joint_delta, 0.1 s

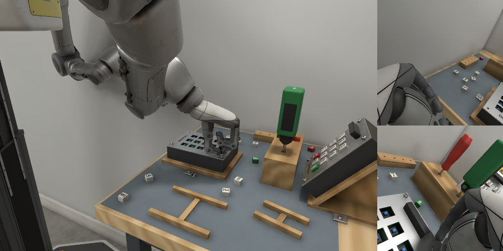R joints 55 56 -107 119 -1 -72 120, 530 -208 942, 10 -1 -99, 99 -12 10, 0, tips 18 40 123, 20 58 124, 7 47 74, -11 45 66. L joints -10 35 -53 130 -22 -53 109, 395 81 980, 22 -69 -69, -92 -38 9, 3, tips 17 -36 122, 18 -65 124, 7 -47 81, -11 -44 71. Torso joints 921. Base. Camera 362 -742 1230, 15 92 -36, 99 -16 1

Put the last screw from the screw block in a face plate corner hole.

R500496501500501497500500t501506498i501496498m500500500r500500500 L500500500500501500500501t500501500i500500500m500500500r500500501 B500500500
